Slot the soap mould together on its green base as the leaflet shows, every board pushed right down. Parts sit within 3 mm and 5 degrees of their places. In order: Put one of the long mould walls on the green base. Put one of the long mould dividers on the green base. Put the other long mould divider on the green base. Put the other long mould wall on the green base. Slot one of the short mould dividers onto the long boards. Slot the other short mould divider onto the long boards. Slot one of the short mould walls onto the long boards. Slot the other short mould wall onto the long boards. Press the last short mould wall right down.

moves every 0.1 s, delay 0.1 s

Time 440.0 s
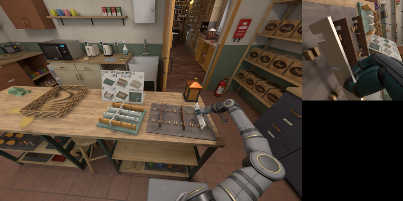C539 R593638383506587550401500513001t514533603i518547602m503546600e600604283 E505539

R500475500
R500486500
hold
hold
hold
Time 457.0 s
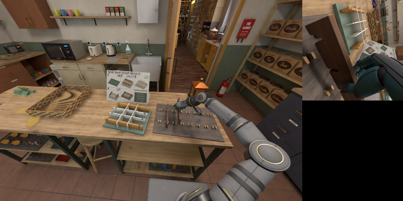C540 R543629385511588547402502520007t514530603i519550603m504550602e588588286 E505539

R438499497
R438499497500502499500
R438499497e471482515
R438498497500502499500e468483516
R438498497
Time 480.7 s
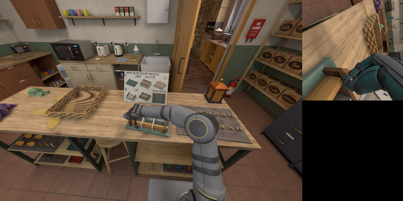C539 R464636372517588544404506526000t514535604i518543604m504542602e542566302 E505539

R501472500e506498497
R501478500
R501487500
R501494500
hold
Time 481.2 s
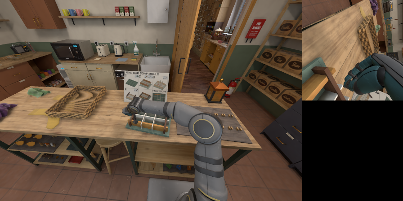C539 R464626371517588544404506526000t514535604i518543604m504542602e544565301 E505539

hold
hold
R501499500t499492500i500508501m500510503
R501498500t499486500i501514501m500514502
Rt499482500i500519501m500515502
R501498500m500514501
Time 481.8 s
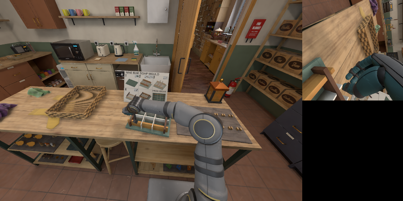C539 R464626372517588544404506526019t513524604i518555605m504554605e544565301 E505539

R501498500t500491500
R501496500t500496500
R501489500
R501480500
R501466500
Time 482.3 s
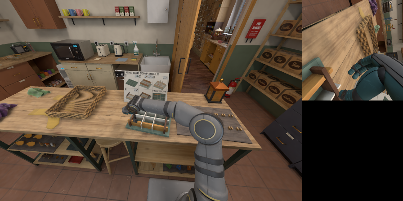C539 R464623371517588544404506526036t513515604i518563605m504563605e544565300 E505539

R503454498
R506445491
R511443483
R515448476e512483475
R518456471e514483472
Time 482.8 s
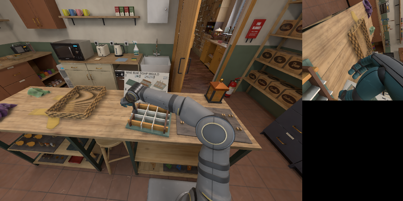C539 R467600367517588544404505526036t513515604i518563605m504563605e547560293 E505539

R516468474e513486474
R513479480e509490480
R508490489
R504496495
hold
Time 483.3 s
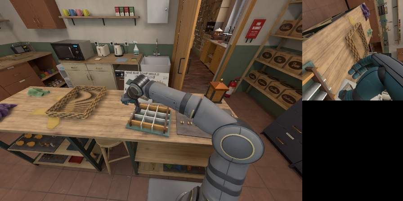C539 R472591359517588544404506526036t513515604i518563605m504563605e551556285 E505539

hold
hold
hold
hold
hold
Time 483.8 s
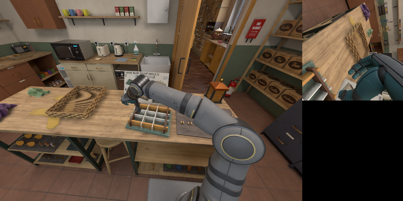C539 R472591359517588544404506526036t513515604i518563605m504563605e551555285 E505539

hold
hold
hold
hold
hold
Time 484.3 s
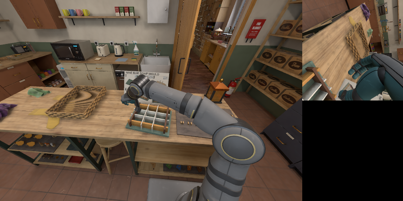C539 R472591359517588544404506526036t513515604i518563605m504563605e551556285 E505539

done
